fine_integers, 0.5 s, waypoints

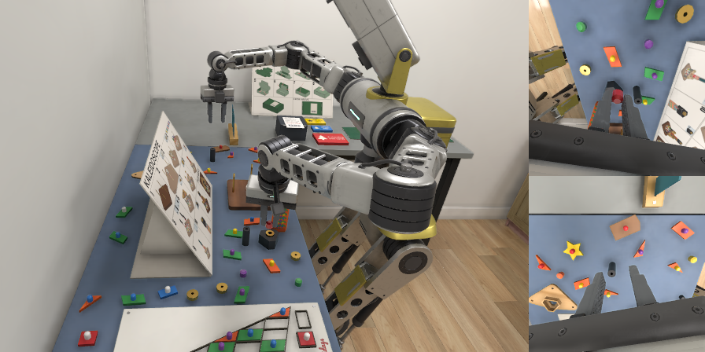R 460 -426 151, 0 0 -100, -97 -23 0, 36. L 341 175 136, -6 -22 -97, 97 -25 0, 16. Base. Camera 489 899 675, -15 -86 -49, -99 12 9
45993,-42577,15095,24589,-19509,-26,3612,34060,17491,13620,23619,18279,-2771,1617,0,0,0

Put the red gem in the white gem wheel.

46009,-42569,15136,24597,-19516,-26,3612,32628,-1913,13801,23329,18423,-2848,1223,-7,-2,-1
